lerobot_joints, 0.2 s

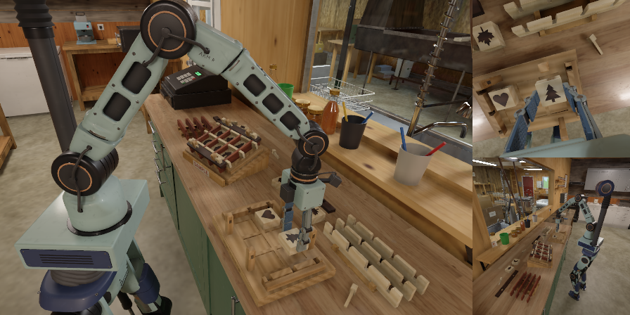R joints 2 32 5 102 -4 47 -20, 523 13 99, 0 0 -100, 41 -91 0, 57. Torso joints 442. Base. Camera 369 -561 650, 0 87 -49, 100 2 2
{"j1.pos": 2.0, "j2.pos": 31.6, "j3.pos": 4.6, "j4.pos": 102.1, "j5.pos": -3.7, "j6.pos": 46.7, "j7.pos": -19.8, "grip.pos": 42, "t1.pos": 442.1, "forward.pos": 0.0, "left.pos": 0.0, "turn_left.pos": 0.0}

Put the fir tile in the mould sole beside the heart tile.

{"j1.pos": 2.6, "j2.pos": 32.3, "j3.pos": 4.9, "j4.pos": 103.2, "j5.pos": -3.1, "j6.pos": 44.2, "j7.pos": -20.5, "grip.pos": 35, "t1.pos": 442.1, "forward.pos": 0.0, "left.pos": 0.0, "turn_left.pos": 0.0}
